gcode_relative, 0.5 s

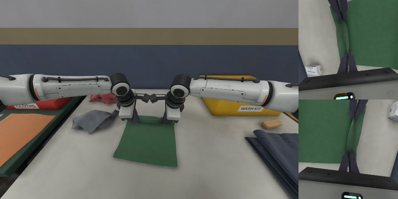R 557 -79 29, 31 9 -95, 95 -5 31, 6. L 565 67 29, 30 -13 -95, -95 5 -31, 5. Base. Head 0 36. Camera 158 0 448, 81 0 -58, 0 -100 0

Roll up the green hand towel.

T1 G91 G1 X6.1 Y-0.9 Z14.9 A-0.4 B-7.3 C0.1 S7.1
T2 G91 G1 X6.3 Y-0.5 Z15.2 A0.0 B-6.7 C-0.1 S4.2
